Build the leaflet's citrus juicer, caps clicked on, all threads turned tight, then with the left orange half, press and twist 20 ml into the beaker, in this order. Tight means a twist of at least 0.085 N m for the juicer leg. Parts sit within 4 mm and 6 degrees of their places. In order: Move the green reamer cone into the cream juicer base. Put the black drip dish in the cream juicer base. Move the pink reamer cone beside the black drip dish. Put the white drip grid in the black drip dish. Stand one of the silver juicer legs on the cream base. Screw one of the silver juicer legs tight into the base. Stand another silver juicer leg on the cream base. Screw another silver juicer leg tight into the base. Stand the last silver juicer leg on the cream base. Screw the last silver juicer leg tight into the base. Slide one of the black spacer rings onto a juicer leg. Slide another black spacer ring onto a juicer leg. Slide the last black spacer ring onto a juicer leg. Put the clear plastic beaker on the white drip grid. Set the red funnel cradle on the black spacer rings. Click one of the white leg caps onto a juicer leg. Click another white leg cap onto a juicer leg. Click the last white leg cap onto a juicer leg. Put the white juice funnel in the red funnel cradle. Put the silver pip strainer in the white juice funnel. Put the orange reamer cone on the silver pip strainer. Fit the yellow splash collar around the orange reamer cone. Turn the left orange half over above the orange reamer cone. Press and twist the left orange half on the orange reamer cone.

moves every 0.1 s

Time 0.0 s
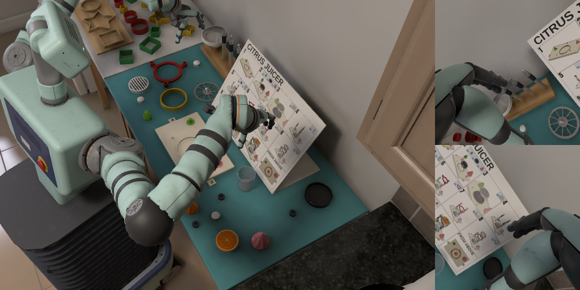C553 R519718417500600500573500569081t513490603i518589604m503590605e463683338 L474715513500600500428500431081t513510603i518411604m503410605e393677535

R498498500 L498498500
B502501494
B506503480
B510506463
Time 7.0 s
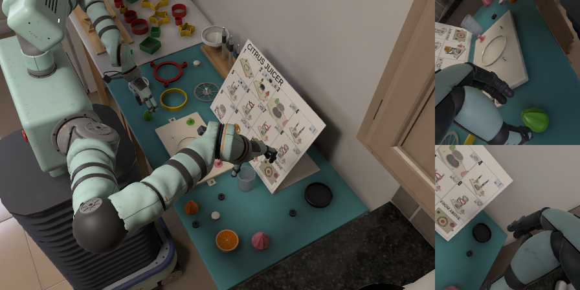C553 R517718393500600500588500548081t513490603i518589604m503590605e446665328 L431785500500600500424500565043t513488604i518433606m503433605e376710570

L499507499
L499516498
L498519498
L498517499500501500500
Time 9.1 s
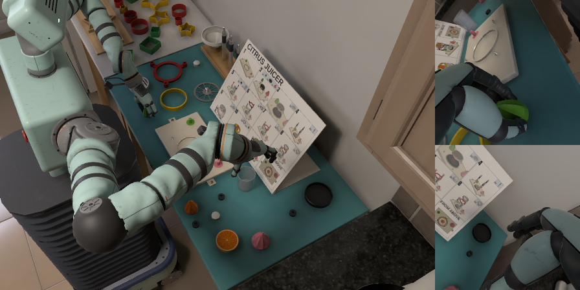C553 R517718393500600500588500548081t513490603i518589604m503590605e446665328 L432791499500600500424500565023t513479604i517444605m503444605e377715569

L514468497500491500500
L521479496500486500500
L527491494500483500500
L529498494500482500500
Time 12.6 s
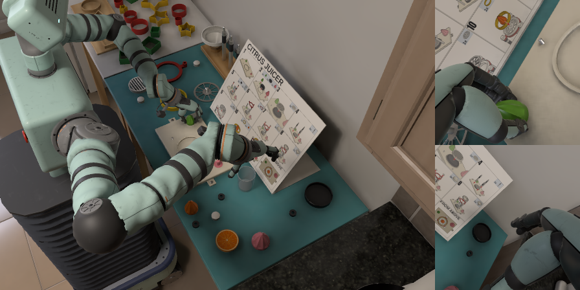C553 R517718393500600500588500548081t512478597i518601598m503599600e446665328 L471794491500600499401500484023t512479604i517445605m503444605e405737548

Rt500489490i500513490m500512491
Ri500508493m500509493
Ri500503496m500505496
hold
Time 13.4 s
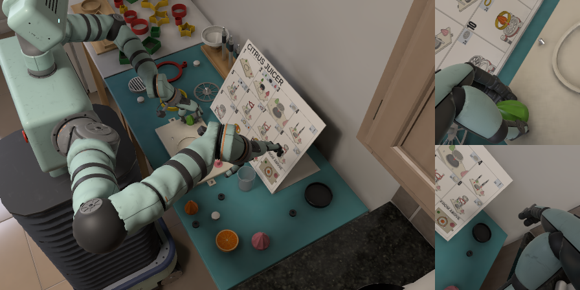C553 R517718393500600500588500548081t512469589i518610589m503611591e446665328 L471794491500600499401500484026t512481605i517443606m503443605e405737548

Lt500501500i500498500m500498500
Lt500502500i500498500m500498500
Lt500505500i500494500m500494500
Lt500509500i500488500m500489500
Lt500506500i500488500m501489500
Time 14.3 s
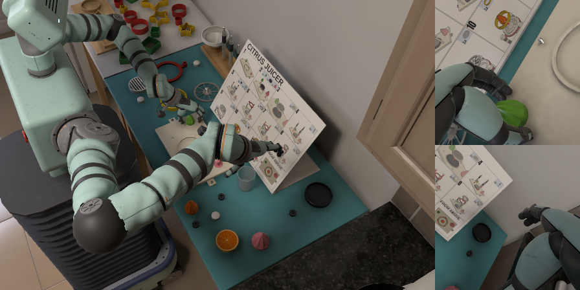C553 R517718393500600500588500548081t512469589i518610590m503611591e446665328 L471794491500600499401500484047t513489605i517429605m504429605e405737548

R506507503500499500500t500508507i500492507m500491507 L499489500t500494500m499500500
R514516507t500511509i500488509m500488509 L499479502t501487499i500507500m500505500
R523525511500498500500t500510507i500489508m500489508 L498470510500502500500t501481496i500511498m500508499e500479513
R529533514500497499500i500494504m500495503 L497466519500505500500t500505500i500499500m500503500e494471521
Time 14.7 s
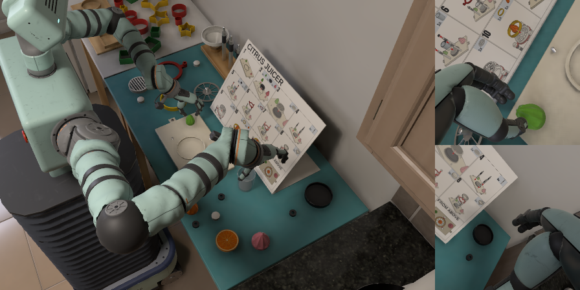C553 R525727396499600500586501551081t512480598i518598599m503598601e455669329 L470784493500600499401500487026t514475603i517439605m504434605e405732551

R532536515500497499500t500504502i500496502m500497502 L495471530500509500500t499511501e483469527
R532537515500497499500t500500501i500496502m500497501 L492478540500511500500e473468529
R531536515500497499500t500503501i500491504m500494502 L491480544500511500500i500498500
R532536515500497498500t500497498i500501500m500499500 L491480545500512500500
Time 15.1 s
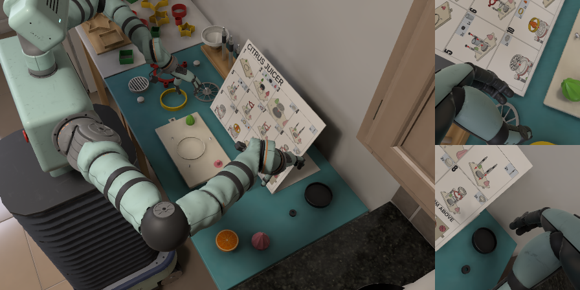C553 R540744403499600500584501555081t512483600i518591602m503594602e471681335 L468774511500600499400500503043t513488605i517433606m503433605e395718563

R532536515500498498500t500502500i500501499 L492481544500512500500
R532537514499498499500t500499500i500504498 L493482541501511500500
R533537514500497499500t501501501 L494485533501508500500
R534537514500497498500m500501500 L495490524500506500500
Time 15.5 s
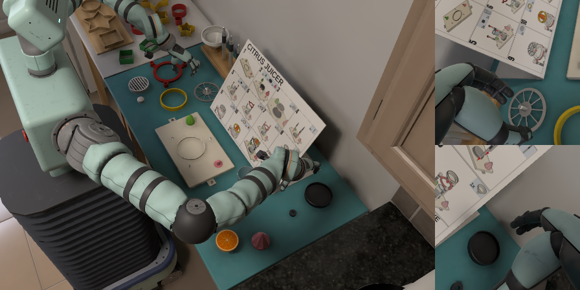C553 R554761409499600500581501558081t513483600i518595601m503596601e483695345 L465768527500600500402500517043t512488605i517433605m503433605e382706569

R533537514500497498500 L497494512
R533536515500497498500
R533536514500498498500t499500500
R532535513500498498500
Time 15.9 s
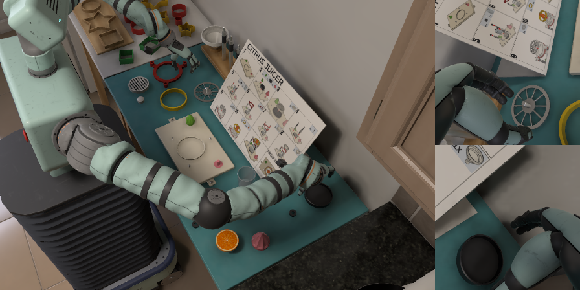C553 R569778415499600500579501562081t513483600i518595600m503596602e492711360 L465767528500600500402500519043t512488605i517433605m503433605e380704570

R524529511499498498500
R515521507
R507510503
R501501501500500499500
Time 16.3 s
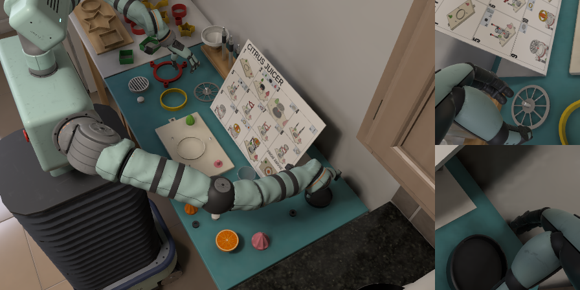C553 R575786418500600500578500563081t512483600i518595600m503596602e494720374 L465767529500600500402500519043t512488605i517433605m503433605e380704570

hold
hold
hold
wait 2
R498496500
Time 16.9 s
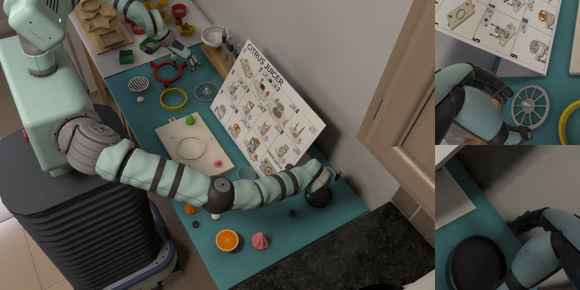C553 R575786418500600500578500563081t512483600i518595600m503596602e494720374 L465767529500600500402500519043t512488605i517433605m503433605e380704570

hold
hold
L499499500
hold
R498502500
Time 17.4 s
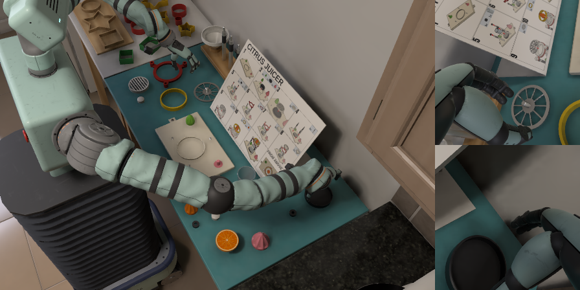C553 R575786418500600500578500563081t512483600i518595600m503596602e494720374 L465767529500600500402500519043t512488605i517433605m503433605e380704570

R498510500
R498515500
R498515499
R499514500500499500500
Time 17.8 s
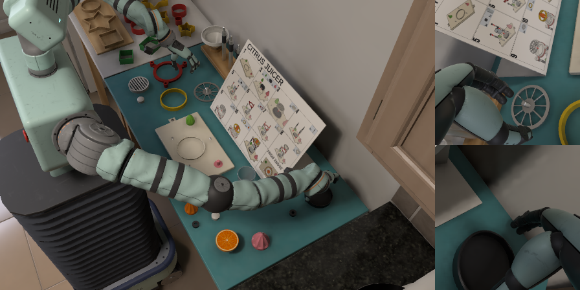C553 R575792418500600500578500563081t512483600i518595600m503596602e494724377 L465767529500600500402500519043t512488605i517433605m503433605e380704570

R499512500
R498509500
hold
hold
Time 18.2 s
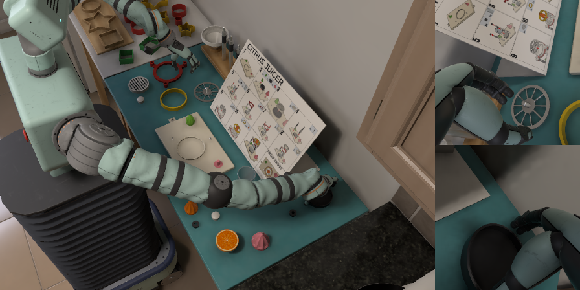C553 R575797418500600500577500564081t512483600i518595600m503596602e493727381 L465767529500600500402500519043t512488605i517433605m503433605e380704570

Rt500504502i500498501m500498501
Rt500509504i500493504m500492504
Rt500513504i500489504m500488503
Rt500509503i500489503m500489502
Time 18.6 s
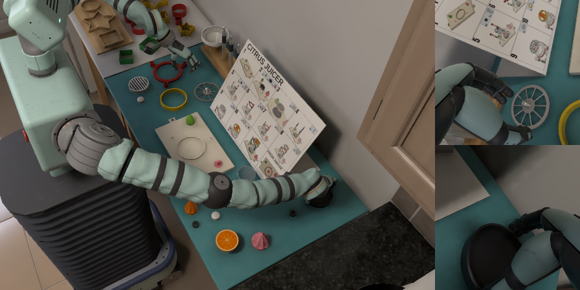C553 R575796418500600500577500564081t512490603i518589604m503589605e493727381 L465767529500600500402500519043t512488605i517433605m503433605e380704570

Rt500503501i500499500m500502499
Rt500510503i500498501m500502500
Rt501519503i500493502m500499500
Rt501518503i499489503m500496501
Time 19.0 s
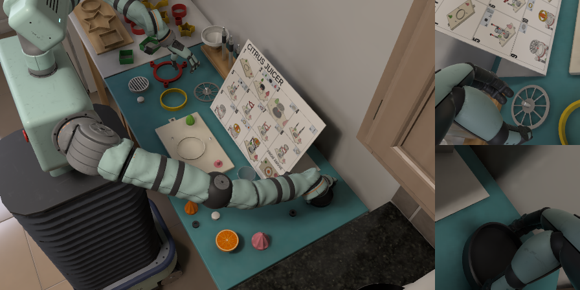C553 R575796418500600500577500564081t512493604i518589604m503590604e493727381 L465767529500600500402500519043t512488605i517433605m503433605e380704570

Rt501518503i499485504m500492502
R499496500m500491502
R498491500
R498482499t501519503m501494501
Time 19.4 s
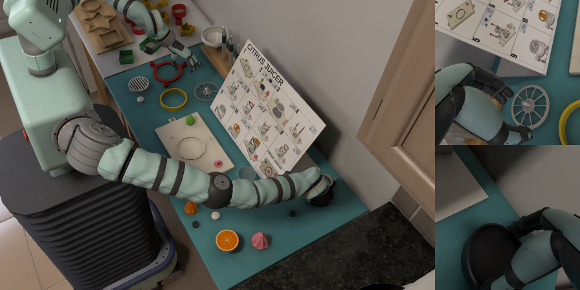C553 R575795418500600500577500564081t512492604i518587605m503587605e494726379 L465767529500600500402500519043t512488605i517433605m503433605e380704570

R496472498e503481482
R489462496
R479457492
R467465487500499500500
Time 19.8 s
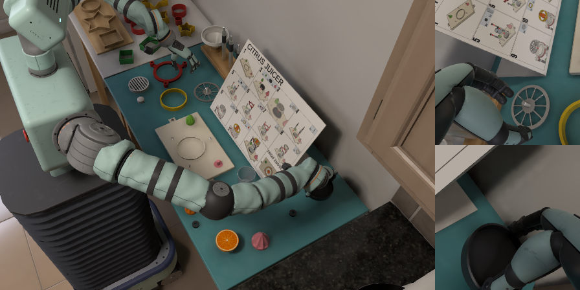C553 R571781416501600500577500563081t512493604i518587605m503587606e493715365 L465767529500600500402500519043t512488605i517433605m503433605e380704570

R457477484501498500500
R451488482501498501500
R450494481500498502500
R450497481500498502500
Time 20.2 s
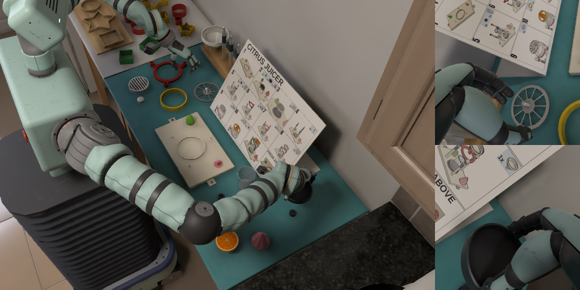C553 R552775409501600500576499565081t512493604i518587605m503587606e484703346 L465767528500600500402500519043t512488605i517433605m503433605e380704570

R449497482500498501500
R449497482500498501500
R449497482500498501500
R448497485500498501500
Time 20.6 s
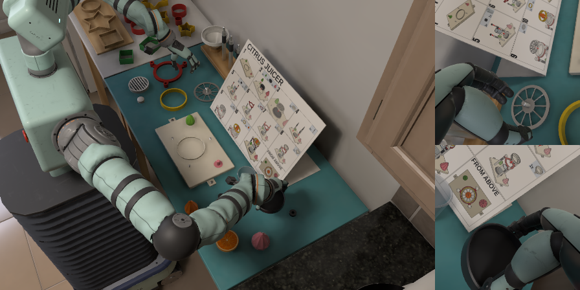C553 R530774401501600500574499567081t512493604i518587605m503587606e474693335 L465767528500600500402500519043t512488605i517433605m503433605e380704570

R448497489500498501500
R448497497500497501500
R447498506500497501500
R451497517500498501500
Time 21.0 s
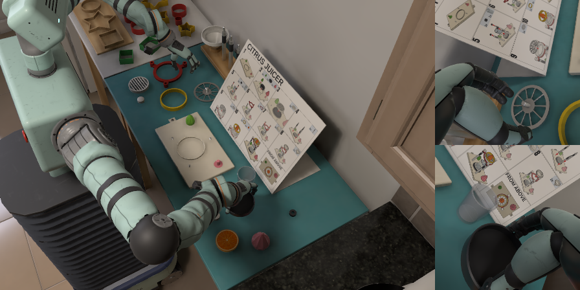C553 R508773399501600500572499570081t512493604i518587605m503587606e466684330 L465767528500600500402500519043t512488605i517433605m503433605e380704570

R456497527500498501500
R463497536500497501500
R470496541
R477497540500498501500
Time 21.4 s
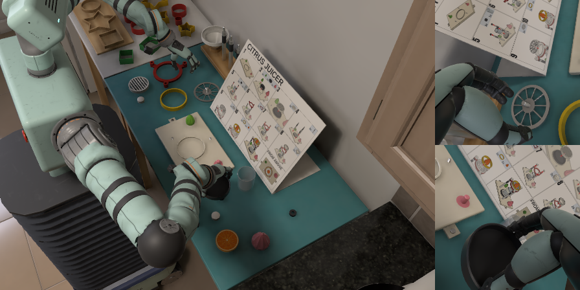C553 R492772414500600500570500572081t512493604i518587605m503587606e470693332 L465767529500600500402500519043t512488605i517433605m503433605e381704570

R482498537501497500500e508564509
R485497534e491593509
R484496535e482608524
R481496541500499500500e494588544
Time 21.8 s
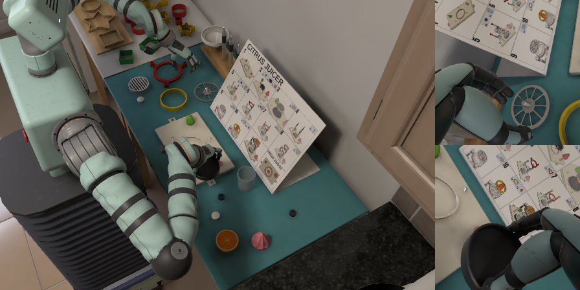C553 R485771430500600501568500573081t513493604i518587605m503587606e469729338 L465767528500600500402500519043t512488605i517433605m503433605e380704570

R479497547e509557556
R480499549500498499500
R481505547
R481512544500499500500
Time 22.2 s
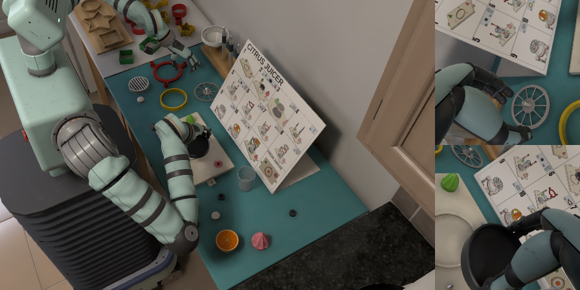C553 R477772451500600500566500575081t513493604i518587605m503587606e473749363 L465767529500600500402500519043t512488605i517433605m503433605e381704570

R484525534500499500500
R488536523
R493535511501499500500
R498527503
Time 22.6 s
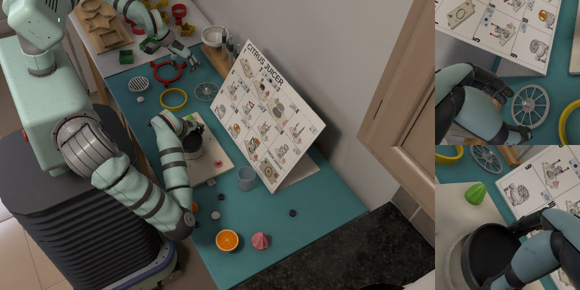C553 R471786463500600500565501576081t513493604i518587605m503587606e468758373 L465767529500600500402500519043t512488605i517433605m503433605e380704570

R500515499
R500505498
hold
hold
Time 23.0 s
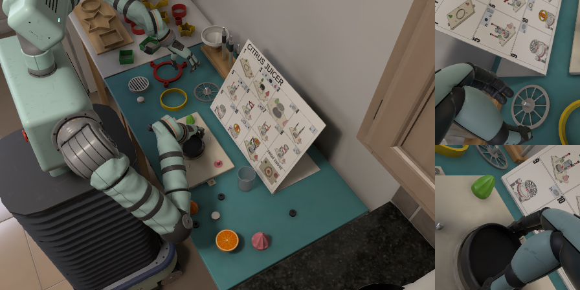C553 R472790463500600500565500576081t513493604i518587605m503587606e467758372 L465767529500600500402500519043t512488605i517433605m503433605e380704570

R499499499500500499500
hold
R500499499501500500500
R501499498503500501500
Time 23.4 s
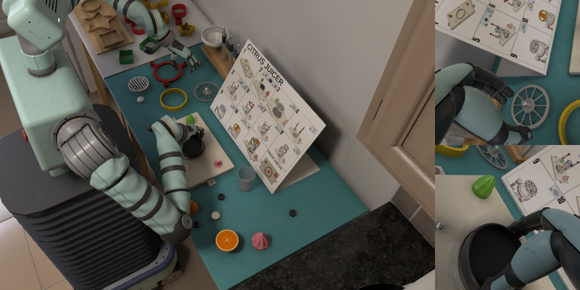C553 R472790463500600501565499576081t513493604i518587605m503587606e467758371 L465767529500600500402500519043t512488605i517433605m503433605e380704570

R501500498504500501500
R500502498
R499504499
R499504500
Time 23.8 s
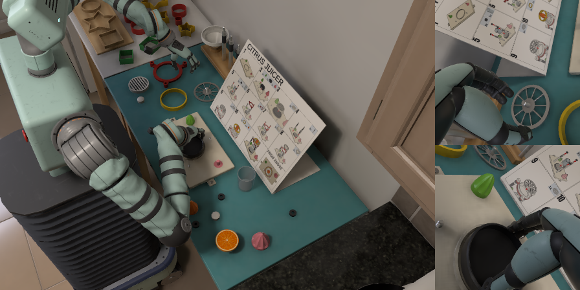C553 R472792462499600504565497576081t513493604i518587605m503587606e466758369 L465767529500600500402500519043t512488605i517433605m503433605e380704570

R500503500
hold
hold
Rt500517503i499489503m500496500
R499500499t500506501i500496501m500499500
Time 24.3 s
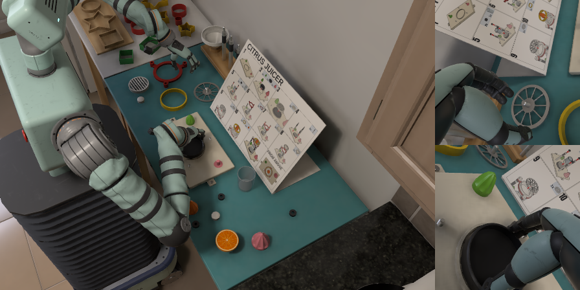C553 R472792462499600504565498576081t513492604i518588605m503588606e466758369 L465767529500600500402500519043t512488605i517433605m503433605e381704570

Rt500499500i500501500m500501500
Rt500499500m500501500
Rt500499500i500502499m500502499
Rt500499500i500503499m500503499
Rt500496498i500506497m500506497
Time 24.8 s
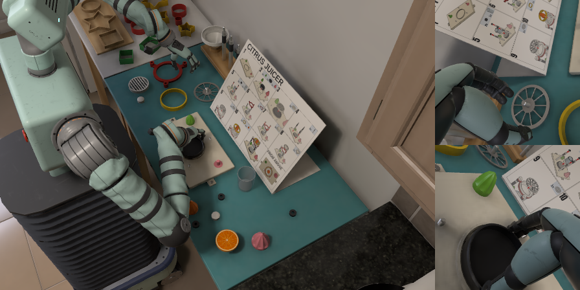C553 R472793462499600504565497576081t512489603i518589604m503590605e466758369 L465767529500600500402500519043t512488605i517433605m503433605e380704570

Rt501493496i500509495
Rt501495497i500506496
Rt500498499
hold
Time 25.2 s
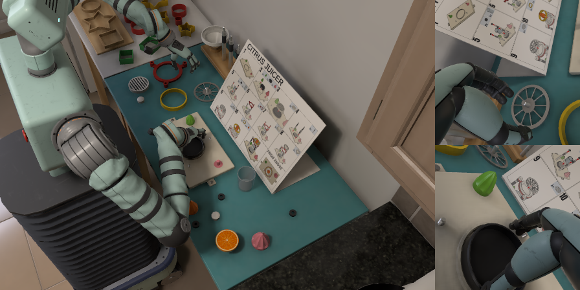C553 R472793462499600504565497576081t513483600i518593603m503595602e466758369 L465767529500600500402500519043t512488605i517433605m503433605e380704570

Ri500503498
Rt500500499
hold
R500498499
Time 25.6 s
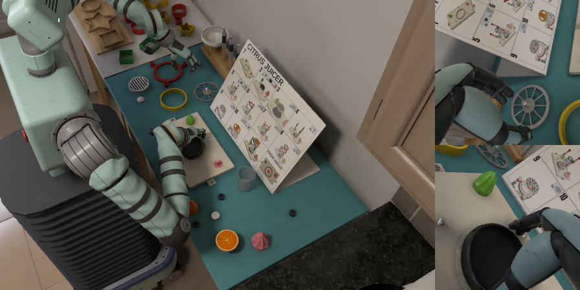C553 R472793462499600504565497576081t513484600i518593603m503595602e466758369 L465767529500600500402500519043t512488605i517433605m503433605e380704570

R500489499e506496502
R500477498t500501501i500497501m500498501e509494503
R506470489500502500500t500507504i500489503m500492503e510490496
R514468478499504500500t500511504i500487502m500488503
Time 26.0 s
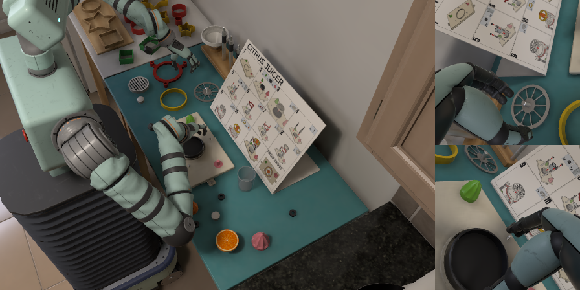C553 R474783459499600504567497574081t513487602i518584606m503590604e469756368 L465767529500600500402500519043t512488605i517433605m503433605e380704570

R520474468499506500500t500512503i500496500m500489502
R524483461499507500500t500510502i500500499
R527488458499507500500t500505500i500499499m500495500
R527489457499508500500t500502500i500499500m501500500
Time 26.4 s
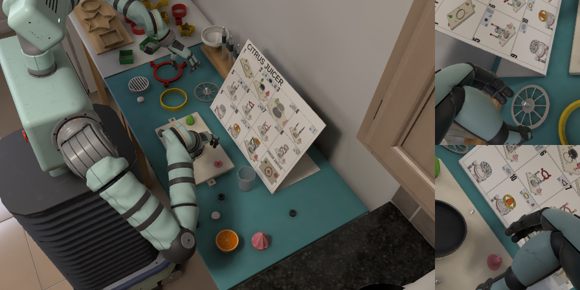C553 R485776442499600503574498567069t513499605i518580605m503580605e471745354 L465767529500600500402500519043t512488605i517433605m503433605e380704570

R527491458499508499500t500507501i500496501m500498500
R527493458499508499500t500502500i500499500m500499500
R527495458499508500500t500508501i500495501m500497500
R527496458499507500500t500513500i500491500m500495500
